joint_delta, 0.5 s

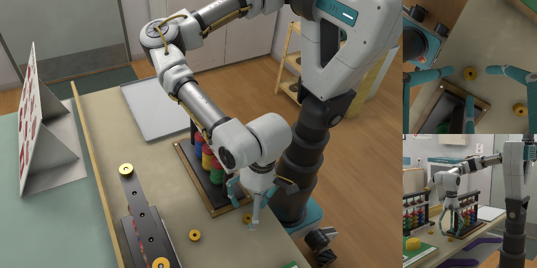R joints 77 4 -99 100 -106 84 -83, 314 145 49, 0 0 -100, 100 3 0, 64, tips 0 -38 199, 33 19 199, -33 19 200. Torso joints 374. Base. Camera 607 465 765, -30 -63 -71, -91 42 0

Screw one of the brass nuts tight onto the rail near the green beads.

R491500490493489488488493t500505500i496497500m505497500 B500500500
